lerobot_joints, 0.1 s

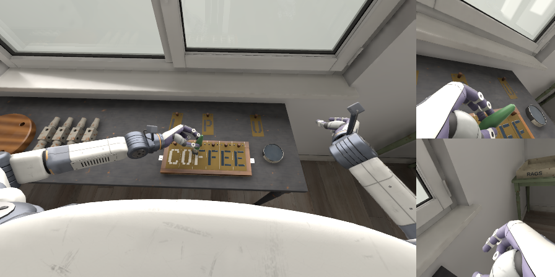R joints -14 55 -4 128 -3 -70 133, 498 -400 957, 74 20 -64, 26 -96 0, 21, tips 15 22 124, 15 72 125, 6 43 74, -10 40 66, -22 39 60. L joints 35 58 -79 112 50 -3 78, 423 70 874, -16 -88 -44, -99 12 11, 15, tips 16 -31 124, 24 -60 126, 5 -61 125, -10 -43 56, -22 -42 51. Torso joints 745. Base. Head 4 60. Camera 116 5 1439, 50 4 -87, 7 -100 0
{"right_j1.pos": -14.4, "right_j2.pos": 54.6, "right_j3.pos": -4.2, "right_j4.pos": 128.4, "right_j5.pos": -3.4, "right_j6.pos": -69.8, "right_j7.pos": 132.7, "right_grip.pos": 22, "right_thumb_x.pos": 14.8, "right_thumb_y.pos": 21.6, "right_thumb_z.pos": 124.5, "right_index_x.pos": 15.3, "right_index_y.pos": 72.1, "right_index_z.pos": 125.3, "right_middle_x.pos": 6.4, "right_middle_y.pos": 43.1, "right_middle_z.pos": 74.4, "right_ring_x.pos": -9.7, "right_ring_y.pos": 40.3, "right_ring_z.pos": 66.3, "right_little_x.pos": -21.7, "right_little_y.pos": 39.2, "right_little_z.pos": 59.6, "left_j1.pos": 35.2, "left_j2.pos": 58.4, "left_j3.pos": -78.7, "left_j4.pos": 112.1, "left_j5.pos": 49.6, "left_j6.pos": -3.2, "left_j7.pos": 78.2, "left_grip.pos": 15, "left_thumb_x.pos": 15.5, "left_thumb_y.pos": -31.2, "left_thumb_z.pos": 124.4, "left_index_x.pos": 24.4, "left_index_y.pos": -60.2, "left_index_z.pos": 125.6, "left_middle_x.pos": 5.4, "left_middle_y.pos": -61.3, "left_middle_z.pos": 124.9, "left_ring_x.pos": -10.0, "left_ring_y.pos": -43.1, "left_ring_z.pos": 55.8, "left_little_x.pos": -21.7, "left_little_y.pos": -41.7, "left_little_z.pos": 51.3, "t1.pos": 744.6, "forward.pos": 0.0, "left.pos": 0.0, "turn_left.pos": 0.0, "pan.pos": 4.1, "tilt.pos": 60.1}

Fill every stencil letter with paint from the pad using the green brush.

{"right_j1.pos": -14.3, "right_j2.pos": 54.6, "right_j3.pos": -4.3, "right_j4.pos": 128.4, "right_j5.pos": -3.4, "right_j6.pos": -69.8, "right_j7.pos": 132.7, "right_grip.pos": 22, "right_thumb_x.pos": 14.9, "right_thumb_y.pos": 21.1, "right_thumb_z.pos": 124.4, "right_index_x.pos": 14.9, "right_index_y.pos": 72.6, "right_index_z.pos": 125.3, "right_middle_x.pos": 6.4, "right_middle_y.pos": 43.2, "right_middle_z.pos": 74.6, "right_ring_x.pos": -9.7, "right_ring_y.pos": 40.3, "right_ring_z.pos": 66.4, "right_little_x.pos": -21.3, "right_little_y.pos": 39.1, "right_little_z.pos": 58.9, "left_j1.pos": 35.5, "left_j2.pos": 58.7, "left_j3.pos": -78.7, "left_j4.pos": 112.5, "left_j5.pos": 49.8, "left_j6.pos": -3.7, "left_j7.pos": 78.3, "left_grip.pos": 0, "left_thumb_x.pos": 16.3, "left_thumb_y.pos": -52.1, "left_thumb_z.pos": 116.7, "left_index_x.pos": 22.1, "left_index_y.pos": -48.9, "left_index_z.pos": 121.6, "left_middle_x.pos": 5.9, "left_middle_y.pos": -52.7, "left_middle_z.pos": 121.2, "left_ring_x.pos": -10.2, "left_ring_y.pos": -43.4, "left_ring_z.pos": 55.5, "left_little_x.pos": -21.2, "left_little_y.pos": -41.2, "left_little_z.pos": 51.8, "t1.pos": 744.4, "forward.pos": 0.0, "left.pos": 0.1, "turn_left.pos": 0.0, "pan.pos": 4.1, "tilt.pos": 60.1}
